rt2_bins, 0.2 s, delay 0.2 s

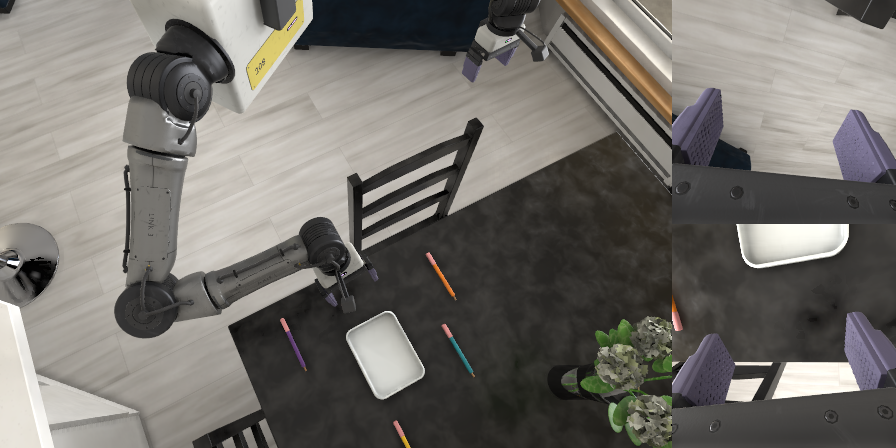R 430 -310 864, 44 -7 -90, -51 -84 -18, 94. L 475 279 986, 5 -12 -99, -48 -87 8, 94. Base. Camera 490 -503 1774, -16 31 -94, 88 48 1

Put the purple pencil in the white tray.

0 117 107 120 115 118 120 0 128 128 128 128 128 128 0 128 128 128
